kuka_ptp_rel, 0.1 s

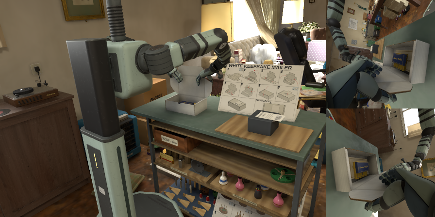R joints 104 21 39 65 -9 -48 -123, 603 -67 884, 34 26 -90, -42 90 10, 65, tips 12 0 105, 18 78 105, 3 78 105, -9 79 102. L joints 107 34 42 74 2 -47 -134, 591 149 886, 37 -23 -90, 34 94 -10, 65, tips 12 0 104, 17 -78 105, 3 -77 105, -10 -79 102. Torso joints 699. Base. Camera -615 -872 1283, 67 65 -35, 67 -74 -9

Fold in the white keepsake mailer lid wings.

R: PTP_REL {A1 0.29, A2 1.67, A3 0.90, A4 3.08, A5 0.36, A6 3.77, A7 2.40}
R: GRIP(64.5)
L: PTP_REL {A1 -0.07, A2 1.82, A3 1.08, A4 2.66, A5 0.03, A6 3.41, A7 2.61}
L: GRIP(64.0)
